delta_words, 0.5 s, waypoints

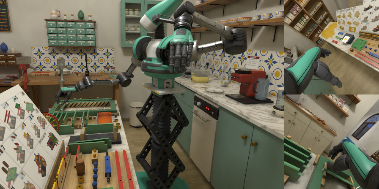R -535 402 1290, -44 89 -14, -87 -46 -17, 13, tips 16 33 125, 24 61 126, 7 61 125, -10 40 63, -22 38 56. L 115 87 710, -1 100 0, 21 1 98, 96, tips 15 12 123, 21 -106 124, 4 -106 125, -13 -107 122, -28 -104 102. Base. Camera 1366, 0 25 97, 100 -2 0

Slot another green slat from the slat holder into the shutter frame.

R left 1 down 11 near 152 tipaway 7 tipright 26t500500500i500500500m500499500r500501503l501500502 L right 0 B500500500
